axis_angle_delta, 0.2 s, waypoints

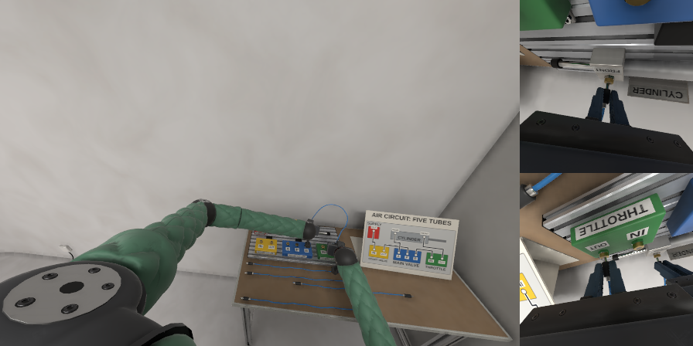R 836 -9 87, 75 19 -64, -24 97 0, 12. L 902 148 90, 77 5 -63, -7 100 0, 12. Base. Camera 139 47 907, 73 43 -53, 50 -86 0

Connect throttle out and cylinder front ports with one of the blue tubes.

right position: 0.0 0.0 -0.2; rotation: 0.03 0.99 0.13 0.4; gripper: 0.0
left position: 0.0 0.0 -0.4; rotation: -0.07 1.00 -0.04 0.8; gripper: 0.0
base: 0.0 0.0 0.0
